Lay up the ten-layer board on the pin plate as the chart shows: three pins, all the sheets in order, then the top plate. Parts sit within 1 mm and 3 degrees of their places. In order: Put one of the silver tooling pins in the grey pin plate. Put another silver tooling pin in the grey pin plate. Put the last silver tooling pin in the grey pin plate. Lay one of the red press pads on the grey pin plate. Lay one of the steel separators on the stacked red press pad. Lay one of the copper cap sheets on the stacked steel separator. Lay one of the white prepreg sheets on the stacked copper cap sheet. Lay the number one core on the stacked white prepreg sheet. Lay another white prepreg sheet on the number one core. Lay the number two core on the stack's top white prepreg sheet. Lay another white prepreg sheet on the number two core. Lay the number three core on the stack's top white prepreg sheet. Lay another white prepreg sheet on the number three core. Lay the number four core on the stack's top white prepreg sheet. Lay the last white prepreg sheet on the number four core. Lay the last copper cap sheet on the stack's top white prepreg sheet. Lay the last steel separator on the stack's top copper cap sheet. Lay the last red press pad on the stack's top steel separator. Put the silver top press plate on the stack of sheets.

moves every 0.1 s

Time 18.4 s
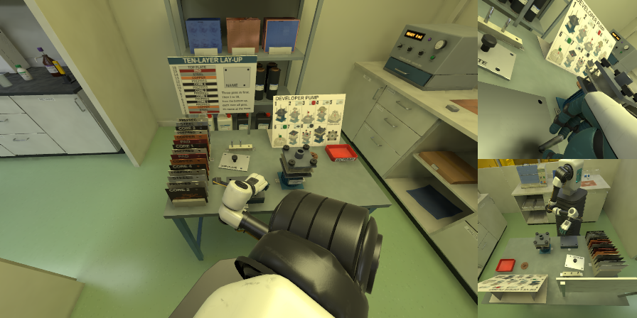C546 R518654353518597515549478584022t515529624i521565625m504565625r487565622l472567609e559629276 E448546

R497471503500499500500m500499500
R492468516501496499500
R487473531501492498500
R483483543500491497500
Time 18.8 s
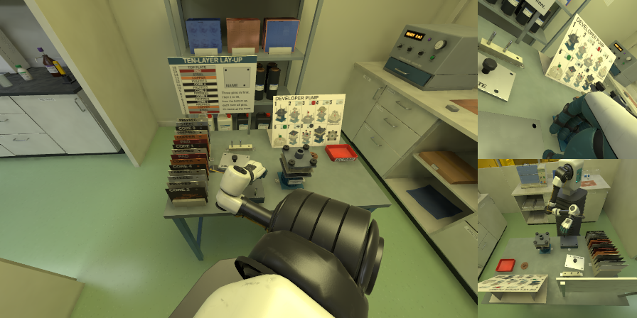C546 R515642363518597518542476588021t515529624i521565625m504564625r487565622l472567609e559627288 E448546

R482492549500491498500
R482497550500492499500
R484499551500492499500
R486500551500492500500
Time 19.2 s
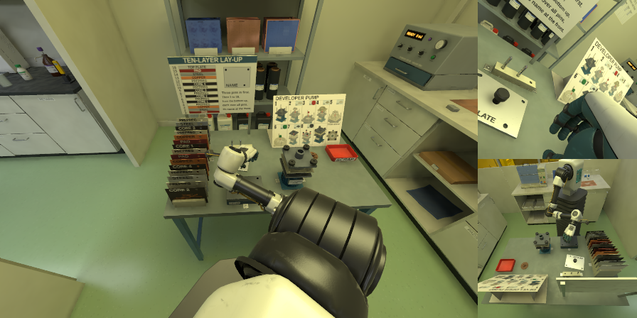C546 R508641385518597519531476592021t515529624i521565625m504564625r487565622l472567609e555622304 E448546

R488500552500492501500
R490501552500491501500
R492502552500491501500
R493502552500491502500
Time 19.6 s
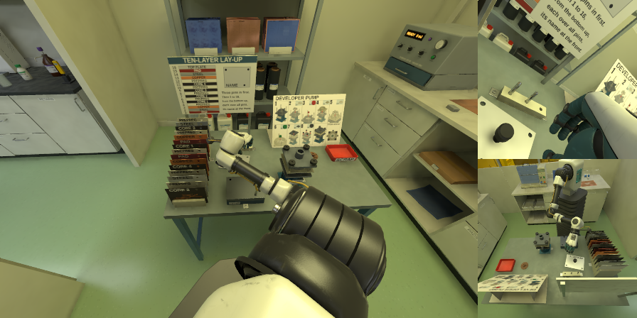C546 R504642407514597519519478596021t515529624i521565625m504564625r487565622l472567609e549618315 E448546

R495502553500491503500
R497503552500490503500
R498506551500490504500
R499510546500490504500
